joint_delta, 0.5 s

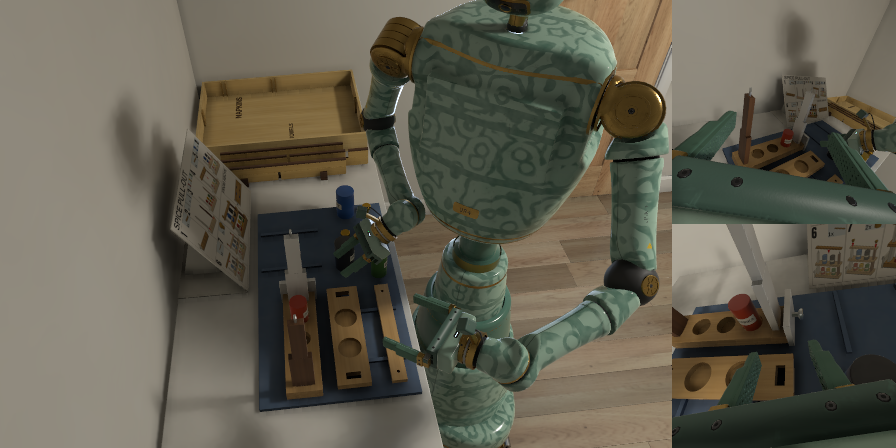R joints -23 24 -41 109 -25 -95 -52, 245 -263 132, 60 -52 -60, -66 -75 0, 58. L joints 32 24 -42 76 -78 71 -110, 455 20 330, 0 -99 -11, -100 0 -1, 110. Torso joints 530. Base. Camera 1071 305 1250, -58 -41 -70, -55 84 -3

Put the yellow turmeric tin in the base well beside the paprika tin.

R348700375556299595606503 L500500500500500499500500
